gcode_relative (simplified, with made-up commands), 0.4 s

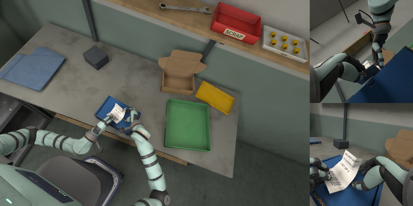R 508 -35 934, -4 60 -80, 96 26 15, 30, tips 13 18 105, 18 60 105, 3 61 105. L 445 13 943, 88 -10 -47, -47 5 -88, 0, tips 11 -36 104, 19 -43 105, 4 -44 105. Base. Camera 277 -215 1757, 42 9 -90, 49 -86 15

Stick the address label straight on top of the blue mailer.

T1 G91 G1 X0.0 Y0.0 Z0.0 A0.0 B0.0 C0.0 S31.2
T1 M100 (middle) 1.2 -0.6 0.2
T2 G91 G1 X-0.4 Y-0.4 Z0.6 A0.0 B0.0 C0.0 S0.2
T2 M100 (thumb) 1.4 0.2 0.1
T2 M100 (index) -0.2 -1.3 0.7
